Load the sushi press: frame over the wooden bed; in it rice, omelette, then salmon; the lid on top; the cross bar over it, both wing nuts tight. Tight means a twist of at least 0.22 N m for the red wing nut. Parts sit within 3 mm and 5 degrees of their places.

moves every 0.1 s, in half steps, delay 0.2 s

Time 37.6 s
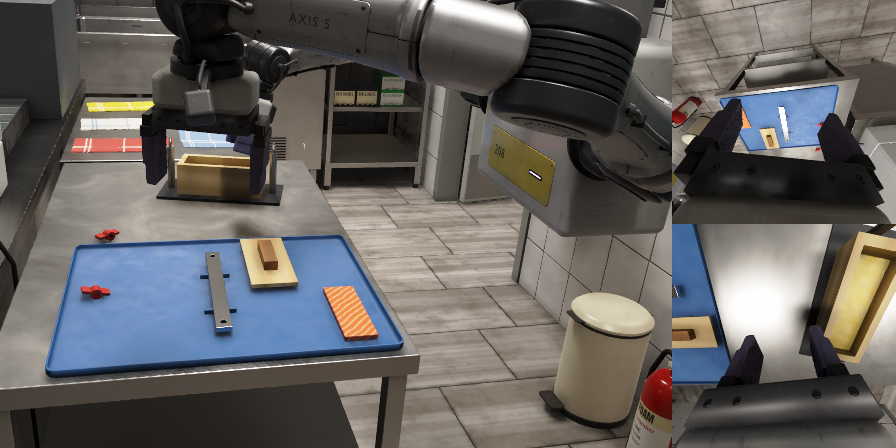C523 R456607591472595489461500592062e526558654 L470564418499600502400498507094e548525391

R557514397499460498500
R557514397500460500500e452500465
R557516397500458500500e446496454
R557518397497458500500
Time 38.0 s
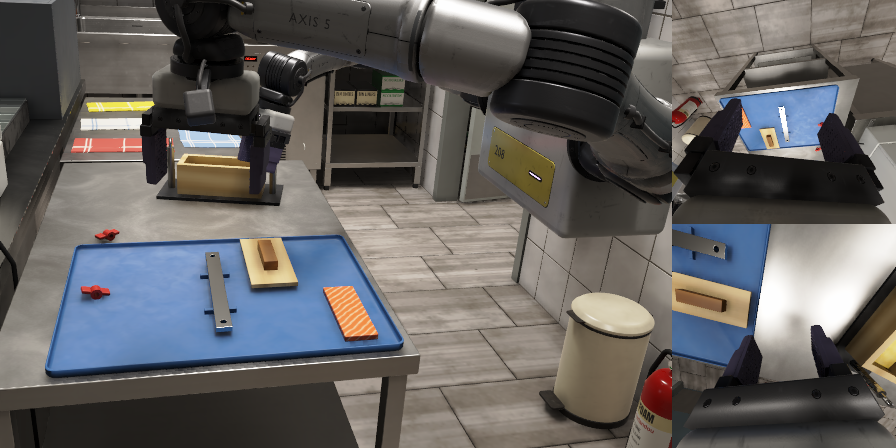C523 R469610567477595480434500575062e516559647 L470564419499600502400498507094e548525392

R556520398499460498500
R556520398500460500500
R557522397498460501500
R560522397497460500500e439510415
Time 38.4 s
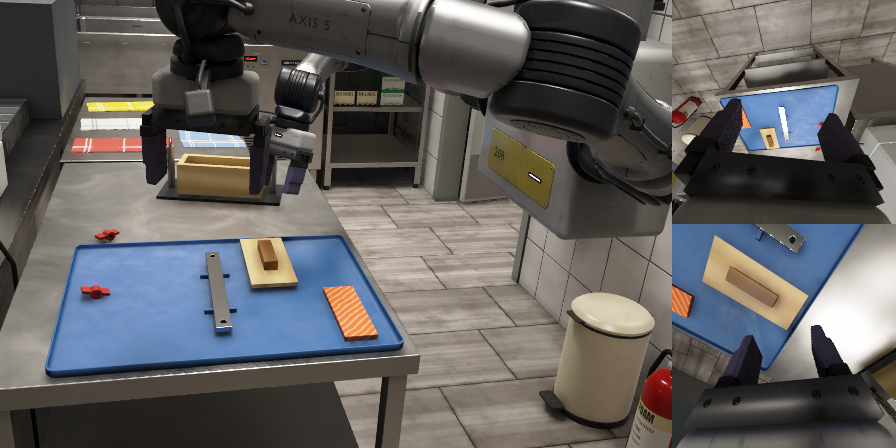C523 R480614546484595474415500553062e504559635 L470564419499600502400498507094e548525392

R560524400499460498500e441508411
R558526401500460500500e444514403
R558528401500460500500e451524398
R558528401497460500500e457520393
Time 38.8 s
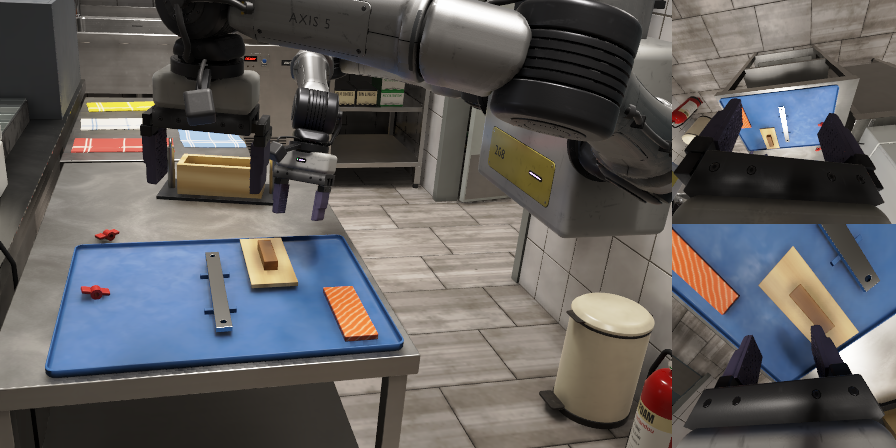C523 R491618528491595470405500530062e494561622 L470564419499600502400498507094e548525392

R558532401497460500500
R558530404500462500500
R555526410500464500500
R547526419499468498500
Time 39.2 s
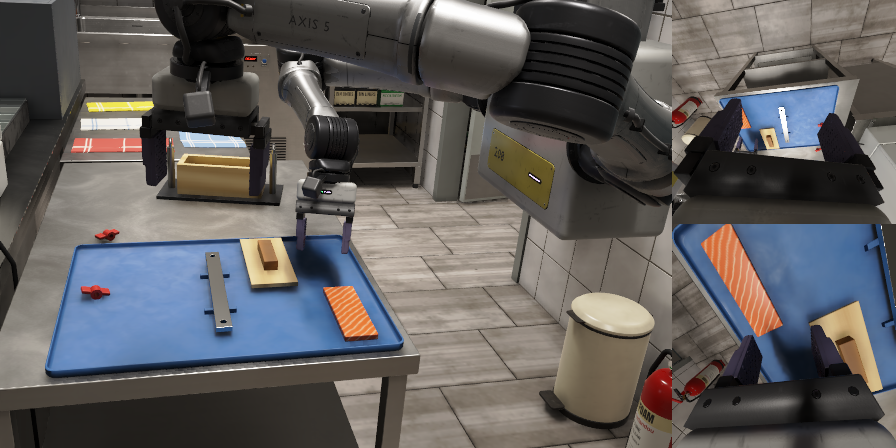C523 R504625505501595468400500498062e483567594 L470564419499600502400498507094e548526392

R535520445499476498500
R521512469498486501500
R508506488498494501500
R503502495
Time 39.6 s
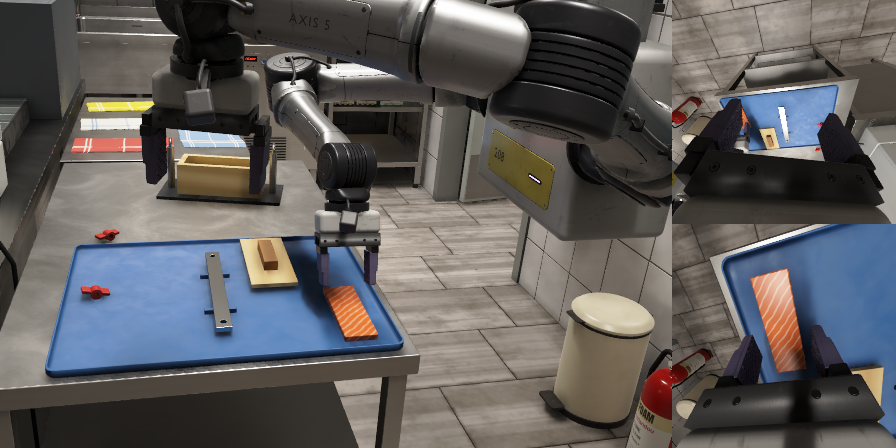C523 R513629490507595469402500478062e482571580 L470564418499600502400498507094e548526392

hold
hold
hold
hold
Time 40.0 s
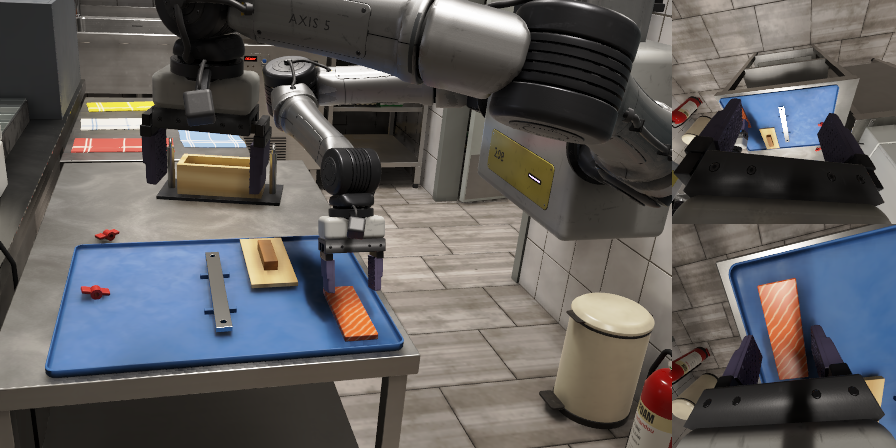C523 R514630489507595469403500477062e482571579 L470564419499600502400498507094e548526392

hold
R500512500500498500500
R500524500
R500540500
R498544501502500499500
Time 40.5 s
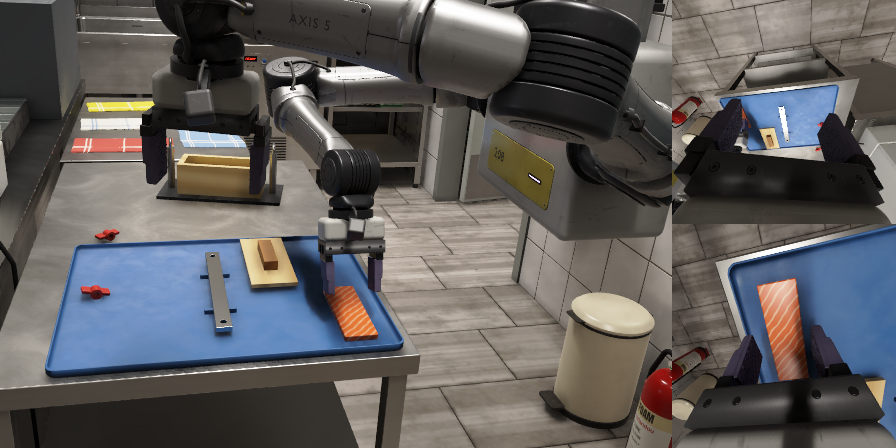C523 R514631489508595469403500476062e482572579 L470564418499600502400498507094e548526392

R500536503
R500520500
hold
hold
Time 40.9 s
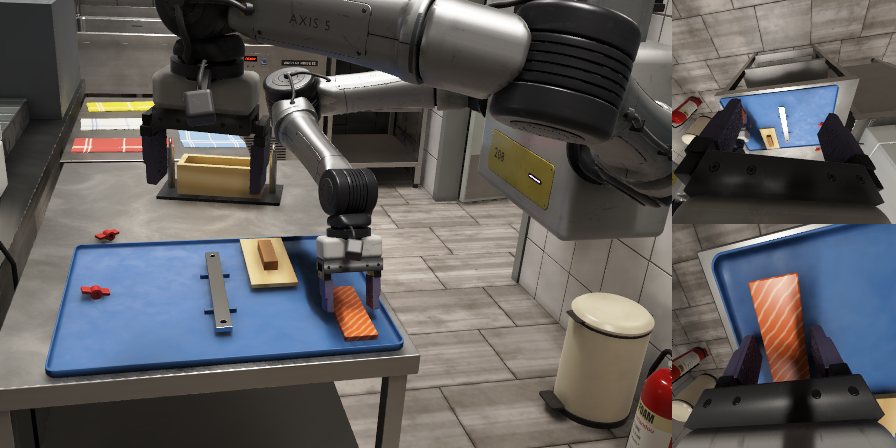C523 R514639489508595469403501476062e482577579 L470564418499600502400498507094e548526392

hold
R498500501500500500497
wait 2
R500500500500500500497
hold
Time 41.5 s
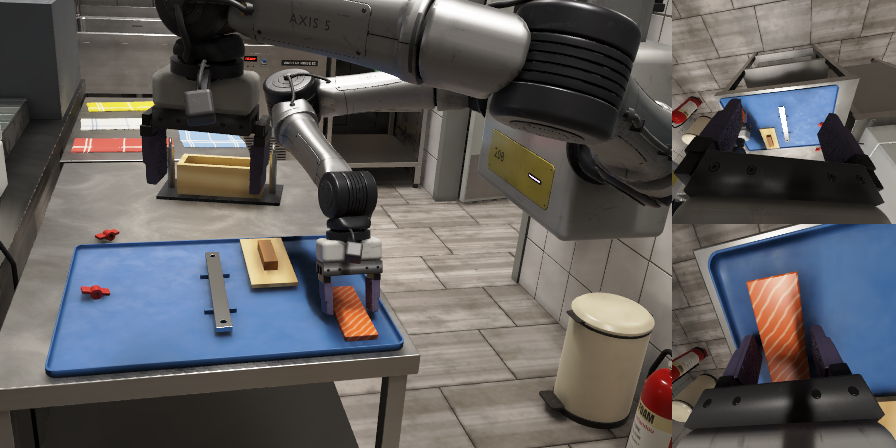C523 R513639489508595469403501476059e482578579 L470564418499600502400498507094e548526392

R500500500500500500497
hold
R500500500500500500497
hold
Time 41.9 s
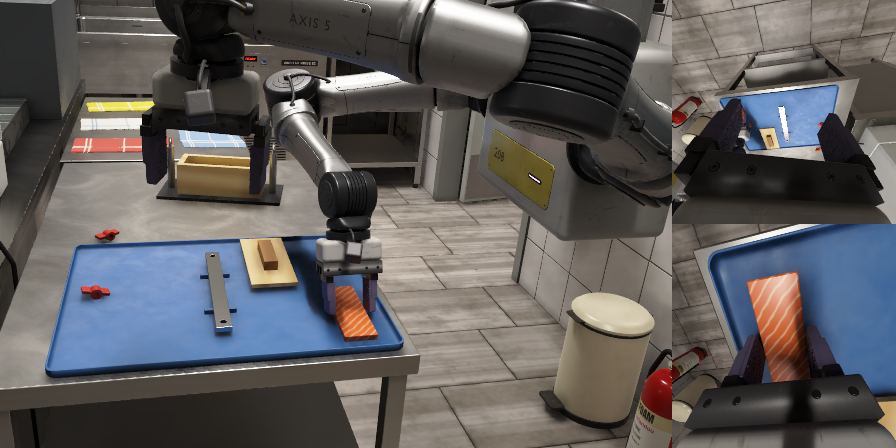C523 R513639489508595469403501476053e482578579 L470564418499600502400498507094e548526392

R500500500500500500497
hold
R500500500500500500497
hold
R500500500500500500497
hold
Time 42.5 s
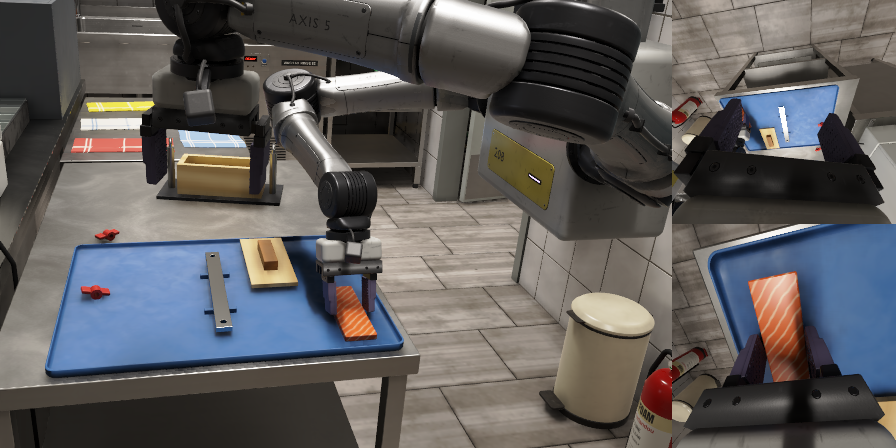C523 R513639489508595469403501476049e482578579 L470564418499600502400498507094e548526392

hold
R500488500
R500476503500500500497
R492458515500506500500
R482446531500512500500
R467442554500522500500e501454567
R455448574500530500500
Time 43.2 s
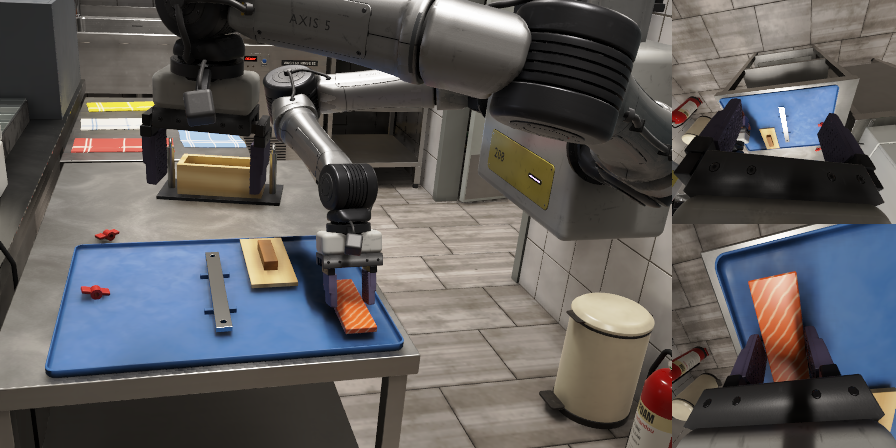C523 R513635490508595469403501477049e482575580 L470564418499600502400498507094e548526392

R445452590500536500500
R442456596500538500500
R441462597500540500500
R439464596500540500500e543472607
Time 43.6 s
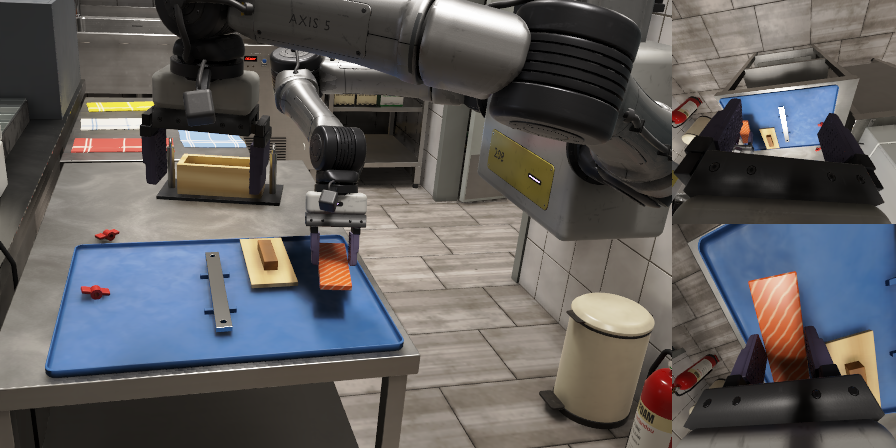C523 R503623507501595468400501500049e486566603 L470564419498600502400498507094e548526392

R441466597500540500500e548470601
R439466598500540500500
R440468600503540500500
R442470601503540500500
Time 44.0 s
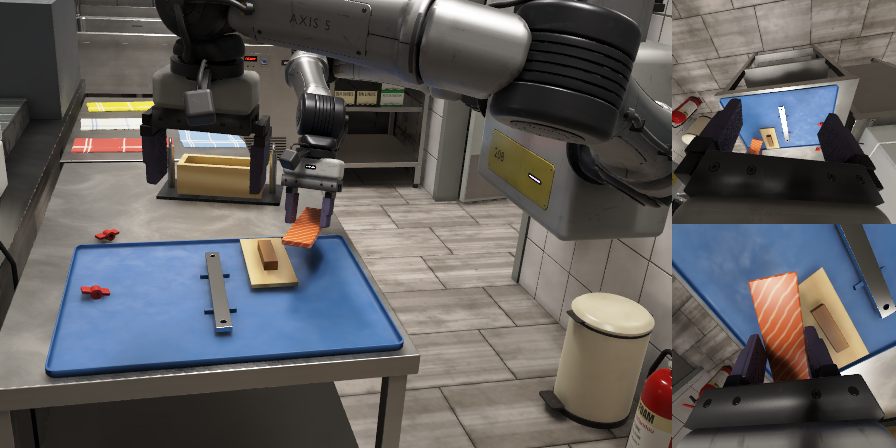C523 R492616524493595469403501524049e493561620 L470564418498600502400498507094e548526392

R444472604500542500500
R446474603500542500500
R444478604500540500500e563492559
R443480603500540500500e561488553
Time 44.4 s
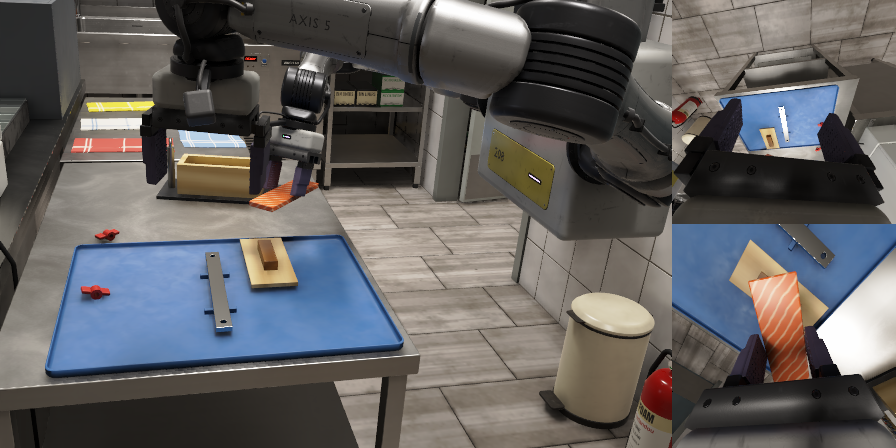C523 R481610545484595472414501551049e506559637 L470564418498600502400498507094e548526392

R441482604501542502500
R441482604501542502500
R441484604500542500500
R441488604500542500500
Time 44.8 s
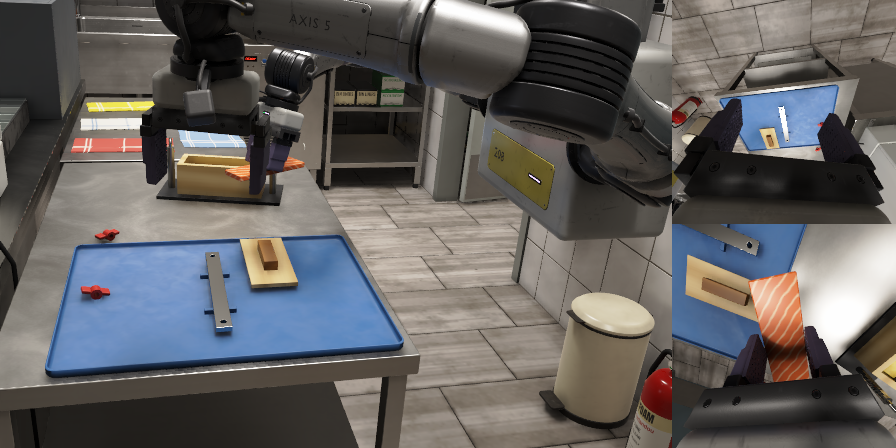C523 R468605569476595479435500576049e521558650 L470564419498600502400498507094e548526392

R444492604502540499500
R443492606501540502500
R443494606501542502500
R443498603500542500500
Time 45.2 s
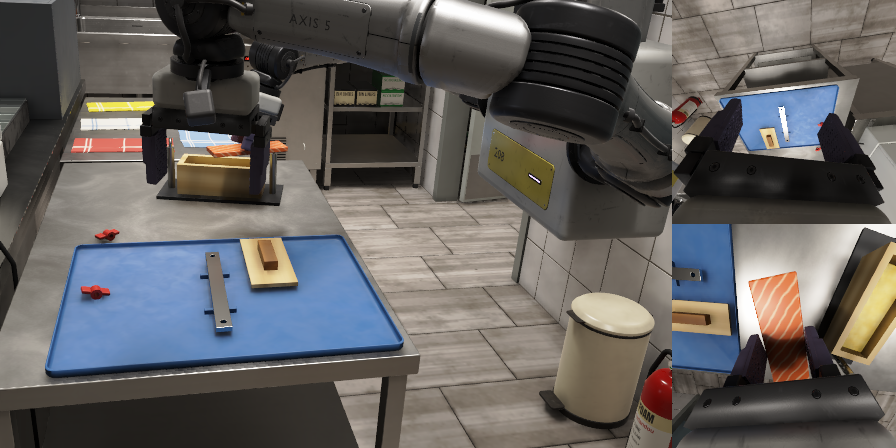C523 R458603588472595486457501590049e527559654 L470564418498600502400498507094e548526392

R446504598500540500500
R451512591501536502500
R463528571503528500500
R475544547502518499500e495500497 Le500500500
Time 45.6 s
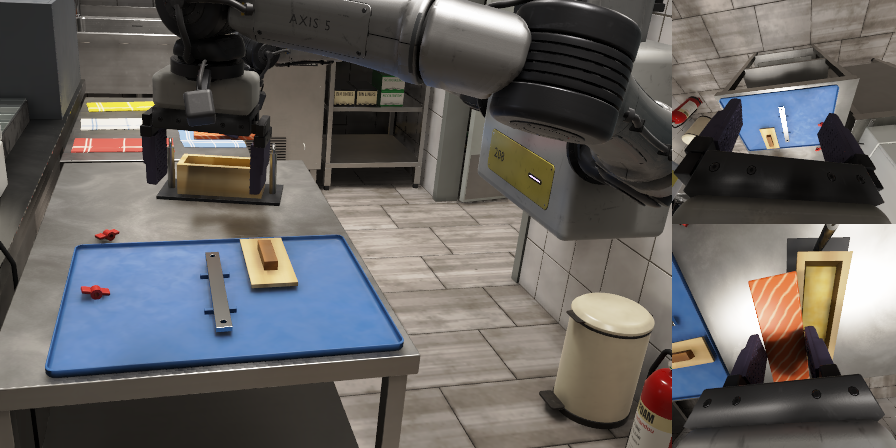C523 R445603611469595495488501599049e530560656 L470564418498600502400498507094e548526392

R487558522500510500500
R494560505
R500550500
R502530499
